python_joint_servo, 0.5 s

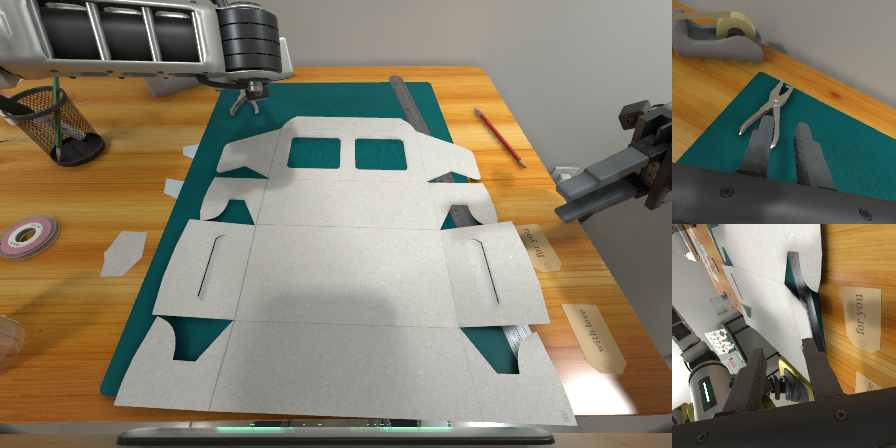R joints 110 85 -119 105 -29 82 3, 323 -268 841, -22 85 -48, -2 -50 -87, 36. L joints 97 29 -103 99 -143 83 99, 602 146 841, 79 28 -55, 33 -94 0, 22. Torso joints 227. Base. Head 0 54. Camera 113 0 1090, 58 0 -81, 0 -100 0
right.servo_j([1.928, 1.488, -2.078, 1.825, -0.500, 1.431, 0.045])
right.gripper.move(0.036)
left.servo_j([1.688, 0.498, -1.802, 1.730, -2.499, 1.451, 1.723])
left.gripper.move(0.022)
torso.move(0.227)
base.move(0.000, 0.000, 0.000)
head.move(-0.002, 0.950)

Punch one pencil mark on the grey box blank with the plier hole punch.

right.servo_j([1.845, 1.468, -2.110, 1.865, -0.518, 1.314, -0.037])
left.servo_j([1.688, 0.498, -1.802, 1.729, -2.499, 1.452, 1.723])
